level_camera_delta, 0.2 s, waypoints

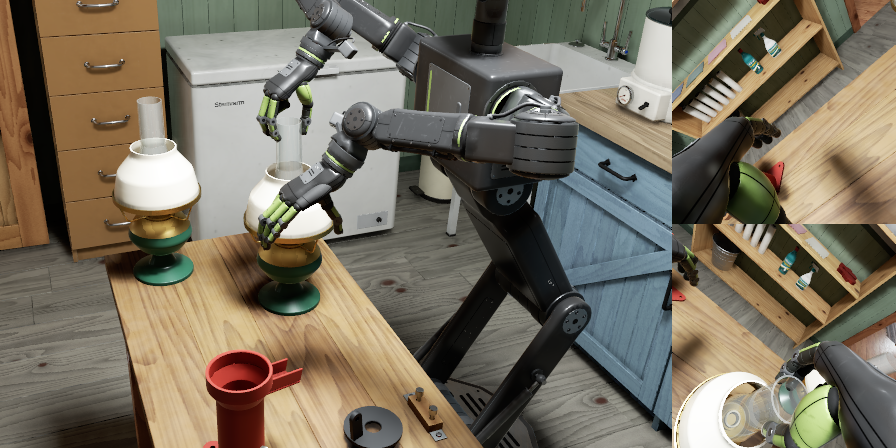R -73 548 1382, 4 100 0, -88 4 -47, 42, tips 15 17 124, 23 74 125, 6 75 125, -10 43 56, -22 42 51. L -37 639 1134, 1 100 0, 96 -1 29, 96, tips 15 19 119, 21 -112 121, 4 -113 121, -12 -114 118, -28 -110 98. Base. Camera 939, 2 48 88, 100 -4 0

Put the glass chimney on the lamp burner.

R501503500500500500485t504541486i498478494m500479492r500500500l501500500 L500500500500500500499t500500500i500500500m500500500r500500500l500499500
